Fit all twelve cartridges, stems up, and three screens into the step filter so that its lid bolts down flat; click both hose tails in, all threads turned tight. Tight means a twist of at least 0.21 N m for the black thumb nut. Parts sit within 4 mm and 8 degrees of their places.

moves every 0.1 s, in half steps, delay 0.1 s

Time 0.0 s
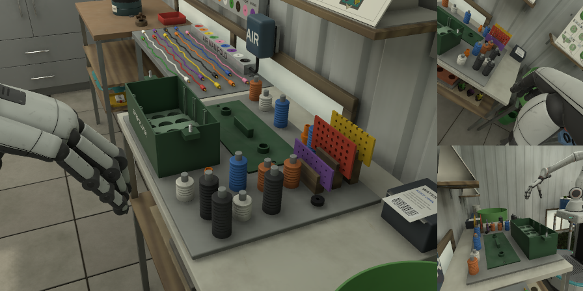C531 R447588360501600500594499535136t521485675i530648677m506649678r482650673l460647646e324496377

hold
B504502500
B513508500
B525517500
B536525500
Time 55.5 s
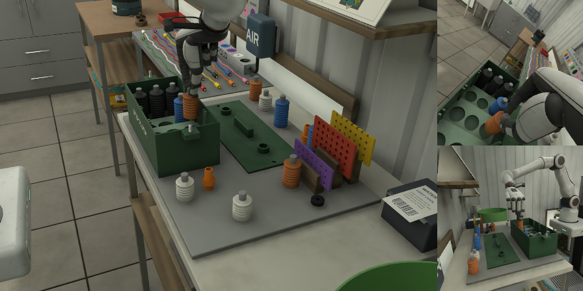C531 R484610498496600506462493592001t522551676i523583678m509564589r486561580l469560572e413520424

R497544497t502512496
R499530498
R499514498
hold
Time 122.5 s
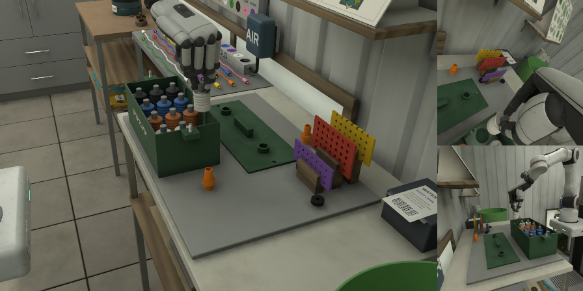C531 R491598479507600496580492440003t522547676i523578679m509564589r486560580l469559572e389511424

hold
hold
hold
R499500498
R499514496501500502500
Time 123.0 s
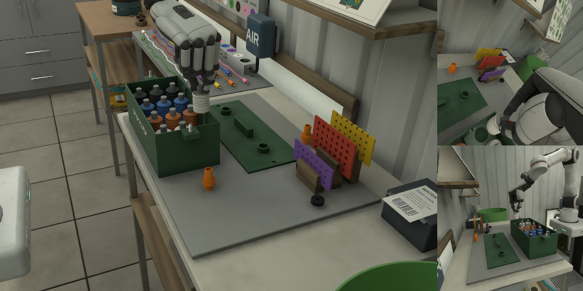C531 R491598479507600496579492440003t522547676i523578679m509564589r486560580l469559572e389511424

R501534494505500503500
R501556494
R501570496504500501500
R499566498
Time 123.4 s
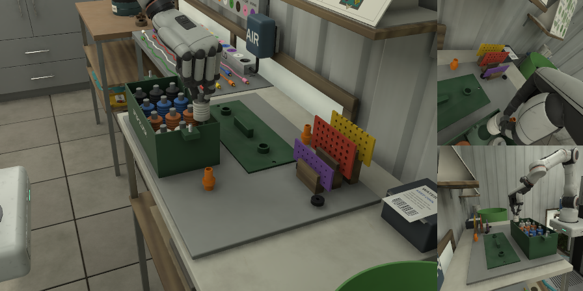C531 R491606478505600498579494439003t522547676i523578679m509564589r486560580l469559572e390512425

R499552496
R499538496
R499528498
R499512498
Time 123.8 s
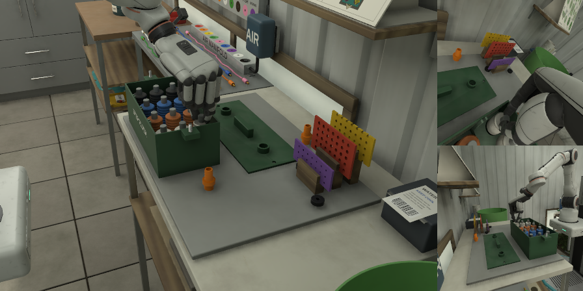C531 R491618478505600498579495439003t522547676i523578679m509564589r486560580l469559572e393513427

hold
hold
R499500498
Rt502510498i502490497
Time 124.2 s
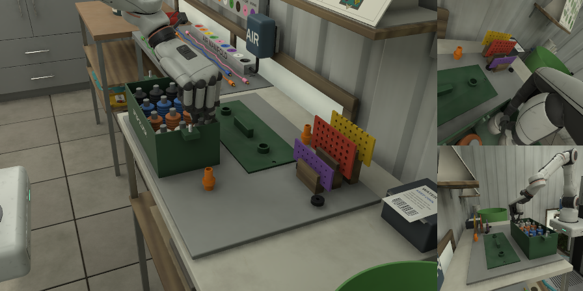C531 R491620478505600499579495439003t522547676i523578679m509564589r486560580l469559572e393513428

Rt501503499i501497499
R499502498t500499500i500501500
R498502500i499501500
R496498501t499498500i499502500
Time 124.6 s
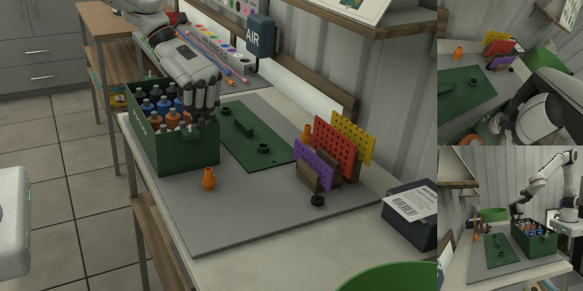C531 R491620478505600499579495439004t522546677i523579679m509564589r486560580l469559572e393513428

R493494502t500498500i500502500
R493490502t500494500i499507499m500499502r500499502l500499502
R496478501t500490500i499515499m500501505r501496504l500500504
R498462500t500488500i499517500m500500507r500498508l500499505
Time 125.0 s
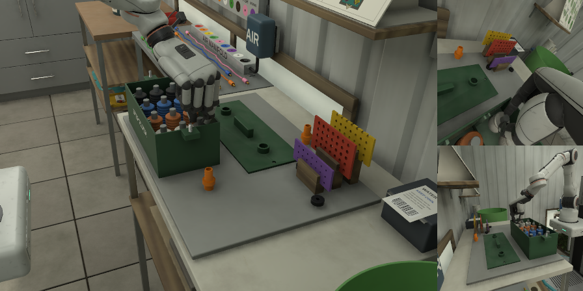C531 R490619479505600499579495439009t522543677i523582679m509564590r486560580l469559573e393513428

R499446498t500493500m500496508r500499506l501497508
R499436498t500498500m499498509r500500504
R499444498t500502500i499501500m499499507r500500503l501499503
R500462498m500501505r500500503l501500502
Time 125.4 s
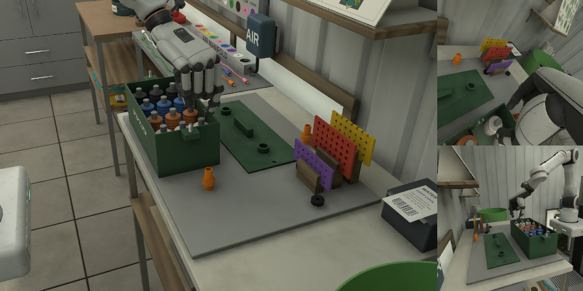C531 R490609479505600499579495439026t521532677i522598678m509561600r486557588l469556581e390512425

R500482498m500500503r500500503l501500502
Rr500500503
R499498498r500500503l500499502
hold
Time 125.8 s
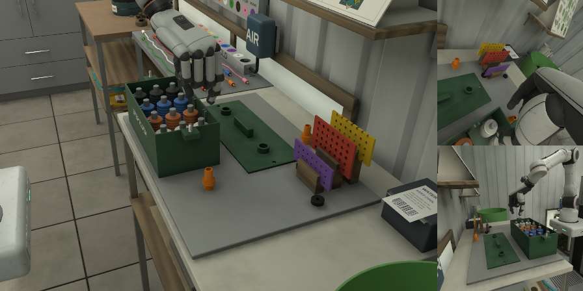C531 R490604479505600499579495439025t522534677i521599678m509561605r486557593l470556584e389511424

hold
Rt500495501i501507501m500500506
Rt499480503i502520503m498507532
Rt500463502i506537501m497539562
Rt501461498i506534498m499573561
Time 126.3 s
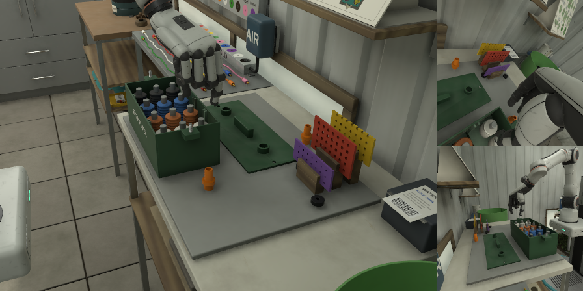C531 R490604479505600499579495439047t521521679i523615681m507563628r486557594l469555585e389511424

Rt501471495i507525496m502575535
Ri507513497m502547509
Rm502520500
hold
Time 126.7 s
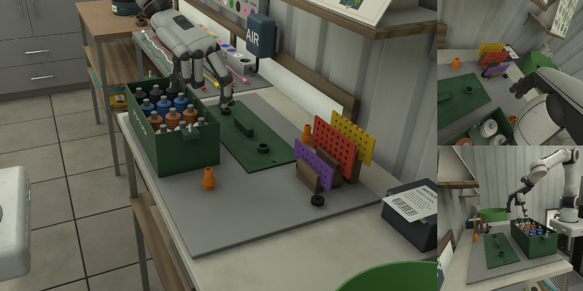C531 R490604479505600499579495439136t522485675i533648677m509645678r486557594l469555585e389511424

hold
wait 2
R516496492500498500500t500511502i500495501m500494500
R539494485500496498500t500516502i500489501m500489500
R564494477499486498500t499515501i500488500m500488500
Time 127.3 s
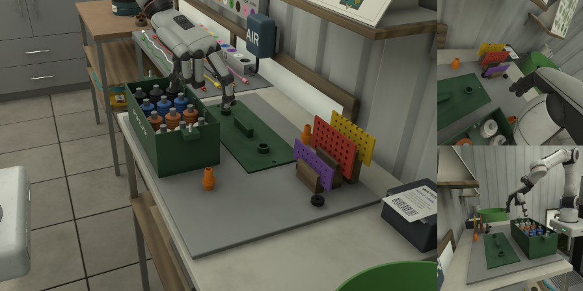C531 R491604479505600499580495440136t522487676i534647678m509647678r486557594l469555585e389512424

R581494471497476497500t499510499i500490499m500488500
R589496464497468495500t500510500i500489500m500488500
R589496464500464494500t500512500i500487500m500488500
R587494466500462492500t500514500i500487500m500488500
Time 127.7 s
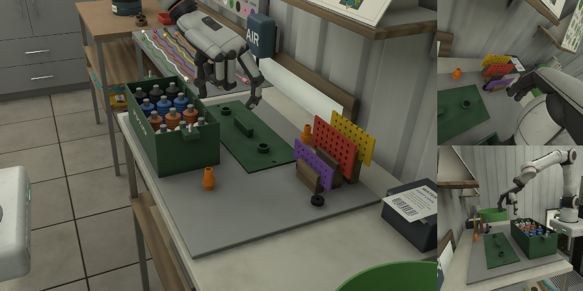C531 R507603473506600497588493454104t521505677i534631678m509631678r486557594l469555585e394512423

R584490467498462491500i500488500m500488500
R582484469499462489500t500509500i500488500m500488500
R579482472500462490500t500509500i500488500m500488500
R575492471502462490500t500509500i500488500m500488500
